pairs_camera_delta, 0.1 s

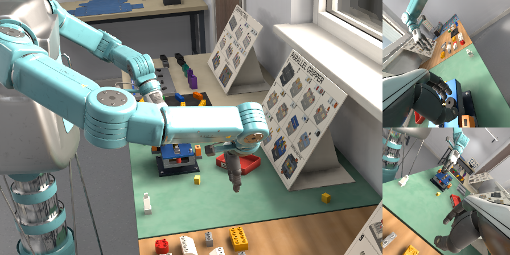R 100 127 1225, 6 90 42, -13 -41 90, 18, tips 15 24 124, 15 70 126, 6 43 74. L -89 32 1543, 9 92 39, -56 -28 78, 29, tips 16 -25 124, 24 -69 126, 6 -69 125. Base. Camera 773, -6 -90 -42

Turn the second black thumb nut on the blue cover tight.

R: position x=+0 y=+0 z=+0 grip=-1 thumb thumb_x=+0 thumb_y=+0 thumb_z=+0 index index_x=+0 index_y=+0 index_z=+0 middle middle_x=+0 middle_y=+0 middle_z=+0 | L: position x=+2 y=-1 z=-1 rotation rx=-1.6 ry=-23.6 rz=-11.5 grip=+1 thumb thumb_x=+0 thumb_y=-1 thumb_z=+0 index index_x=+0 index_y=+0 index_z=+0 middle middle_x=+0 middle_y=+0 middle_z=+0 | base forward=+0 left=+0 turn_left=+0.0
